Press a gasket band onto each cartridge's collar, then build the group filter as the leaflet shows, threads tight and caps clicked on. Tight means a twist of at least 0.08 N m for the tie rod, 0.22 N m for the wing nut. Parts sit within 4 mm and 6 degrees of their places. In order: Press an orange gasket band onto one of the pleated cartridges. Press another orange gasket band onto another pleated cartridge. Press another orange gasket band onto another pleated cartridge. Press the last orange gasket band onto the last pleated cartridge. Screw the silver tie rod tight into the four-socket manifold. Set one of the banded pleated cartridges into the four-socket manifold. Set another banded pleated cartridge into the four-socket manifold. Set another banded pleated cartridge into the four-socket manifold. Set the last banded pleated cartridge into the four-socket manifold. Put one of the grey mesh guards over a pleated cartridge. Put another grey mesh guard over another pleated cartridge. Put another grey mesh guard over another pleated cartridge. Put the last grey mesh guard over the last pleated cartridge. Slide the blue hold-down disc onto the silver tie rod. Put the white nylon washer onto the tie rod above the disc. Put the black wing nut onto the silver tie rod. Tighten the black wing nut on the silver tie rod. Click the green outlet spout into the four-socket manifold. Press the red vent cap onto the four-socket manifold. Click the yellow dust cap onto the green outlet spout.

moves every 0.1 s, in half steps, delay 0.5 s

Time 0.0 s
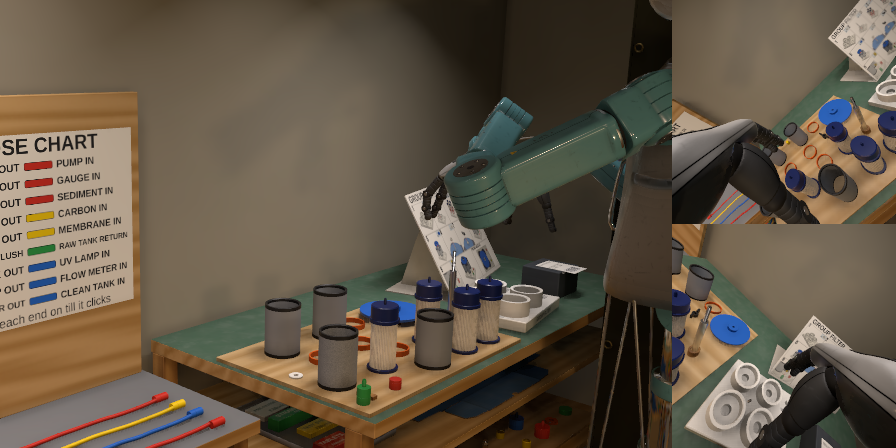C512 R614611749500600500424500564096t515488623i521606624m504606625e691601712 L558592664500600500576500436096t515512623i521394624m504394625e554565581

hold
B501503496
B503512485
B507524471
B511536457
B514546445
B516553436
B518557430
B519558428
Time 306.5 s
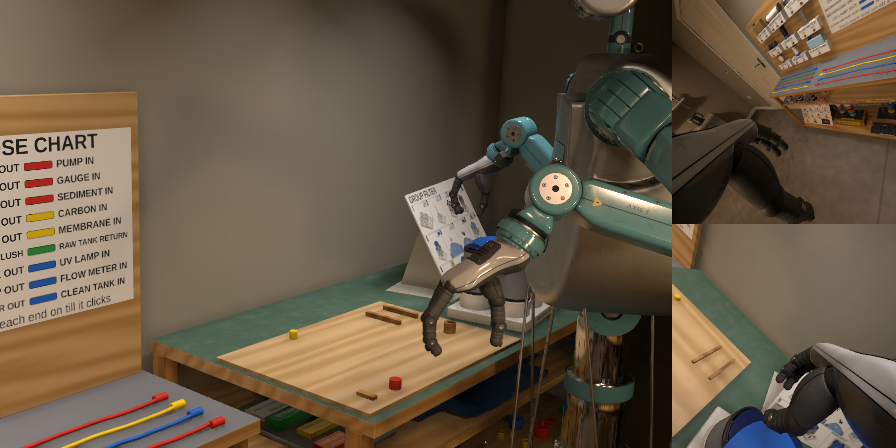C512 R580607760500600500420500560038t515520624i524574625m507574625e648601715 L542604520500600500594500534077t515499624i524407626m507407626e635569515

R428534415500474502500e471504500
R434536412500474500500e474502502
R441538408500474500500e471504490
R446536405498474500500e472504494
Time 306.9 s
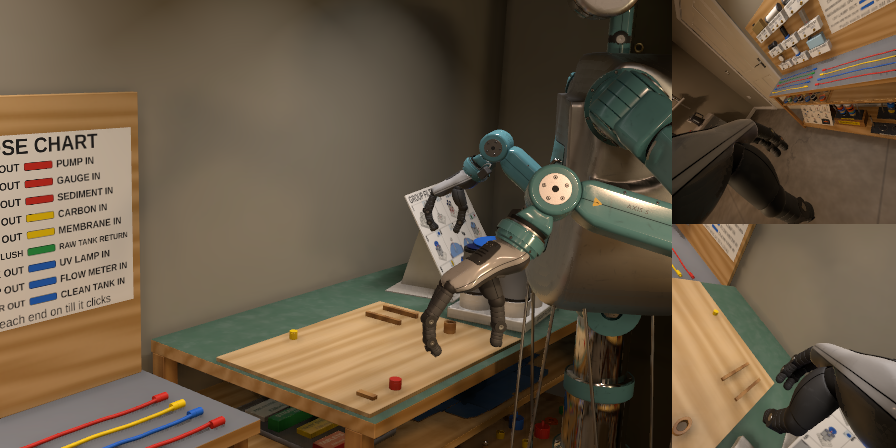C512 R562615742501600500409500543038t515520624i524574625m507574625e641604712 L542604520500600500594500534077t515499624i524407626m507407626e635569515

R452536402498474502500e473502500
R460536400498476502500e475504489
R465536397498476500500e473502490
R471536394498476500500e472500492
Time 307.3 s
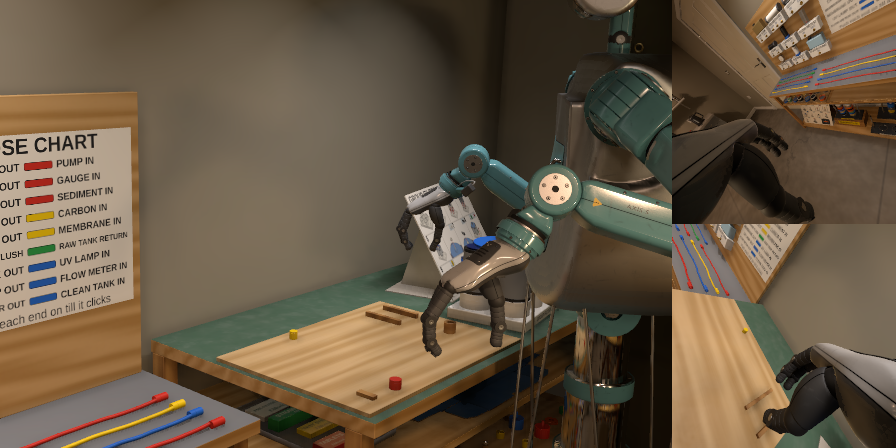C512 R549621727500600501404500526038t515520624i524574625m507574625e635605711 L542604520500600500594500534077t515499624i524407626m507407626e635569515

R478536392500476500500e473500498
R486536390500476500500e473500498
R491534392498476500500e468498503
R494534391498476500500e464496502
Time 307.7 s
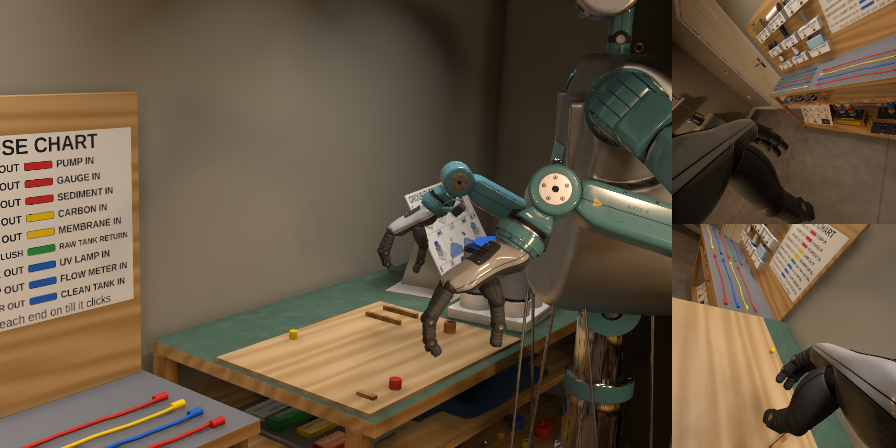C512 R537630704500600500400500506038t515520624i524574625m507574625e629606709 L542604520500600500594500534077t515499624i524407626m507407626e635569515

R496536390498476500500e460496494
R496536390498476500500e451492492
R496536390498476500500e443488492
R498538398498476500500e450492476
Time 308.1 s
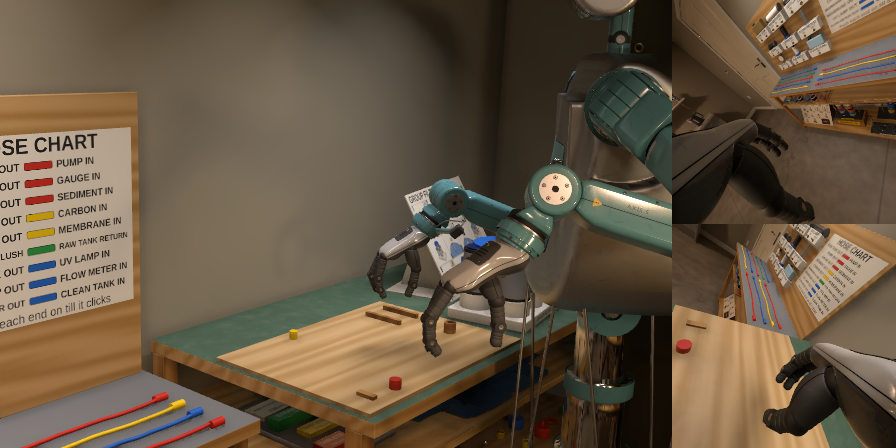C512 R532637682500600501401500489038t515520624i524574625m507574625e622606707 L542604520500600500594500534077t515499624i524407626m507407626e635569515

R499544410498478500500e465496461
R499550439498482500500
R497550470500486500500
R500534490
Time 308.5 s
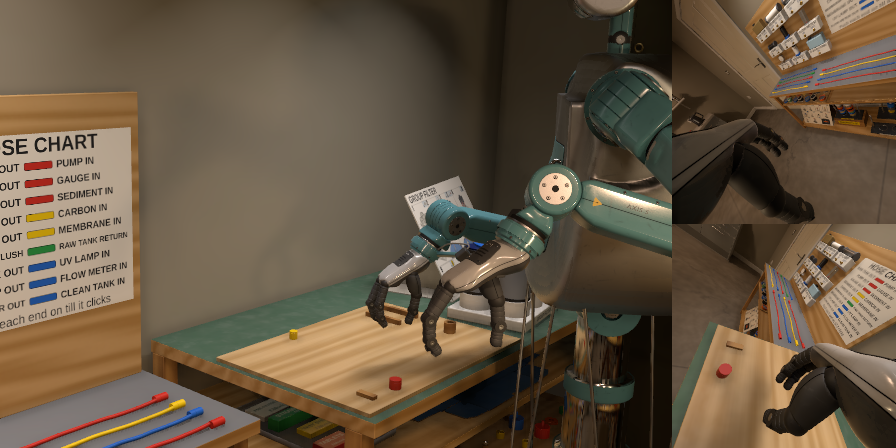C512 R531645658500600501404500472038t515520624i524574625m507574625e613605706 L542604520500600500594500534077t515499624i524407626m507407626e635569515

R500514498498498500500
hold
hold
hold
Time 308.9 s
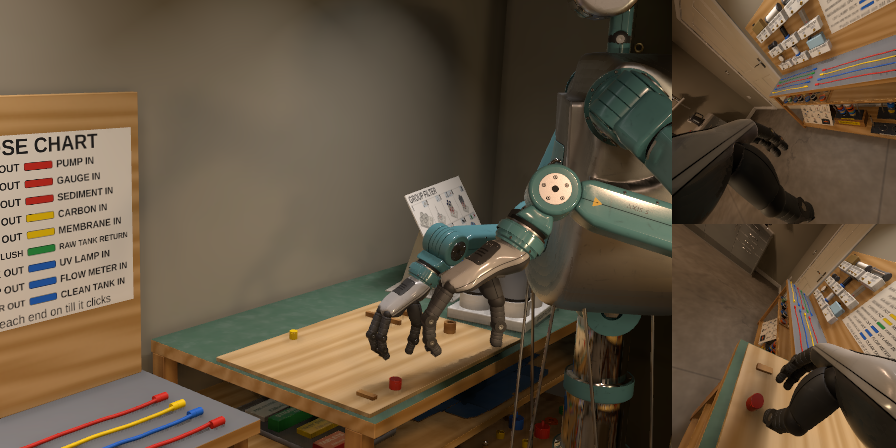C512 R530654640500600501410500457038t515520624i524574625m507574625e605603700 L542604520500600500594500534077t515499624i524407626m507407626e635569515

R500518502
R501536504
R500542502
R500538500
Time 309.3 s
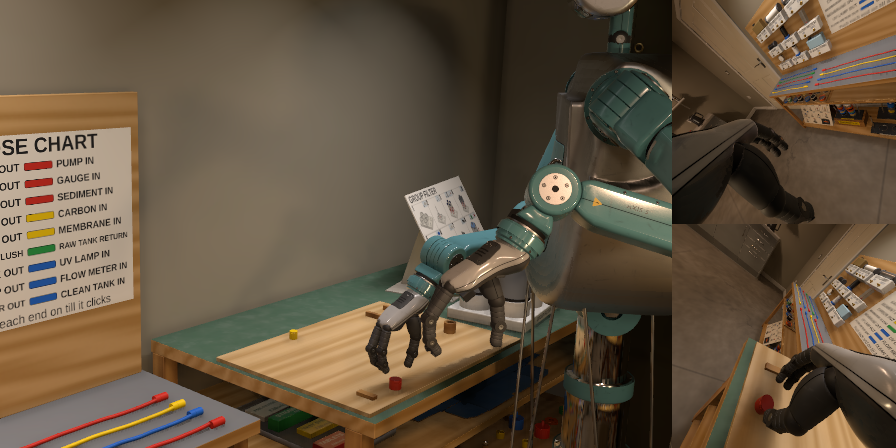C512 R530658639500600500411500454038t515520624i524574625m507574625e605603699 L542604520500600500594500534077t515499624i524407626m507407626e635569515

R500522500
R500508500
hold
Rt500502500i500497500m500498500
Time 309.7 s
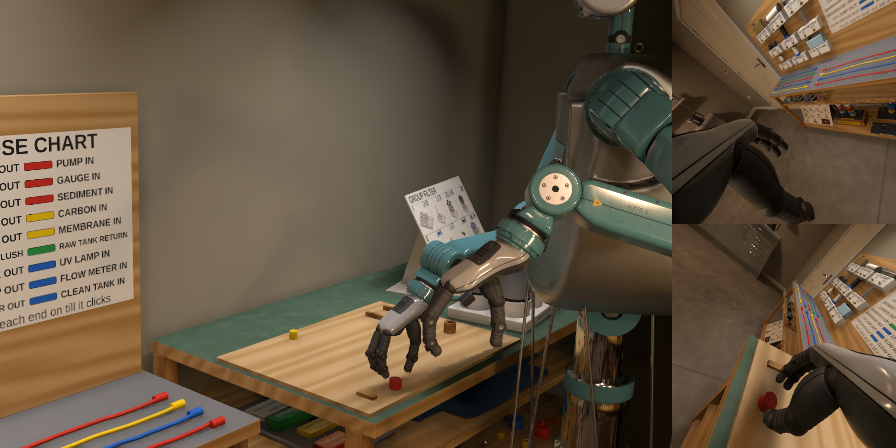C512 R530662639500600500411500454038t515520624i524574625m507574625e605603699 L542604520500600500594500534077t515499624i524407626m507407626e635569515

Rt500508500i500491500m500492500
Rt500511500i500488500m500489500
Rt500511500i500488500m500489500
Rt500509500i500494500m500495500
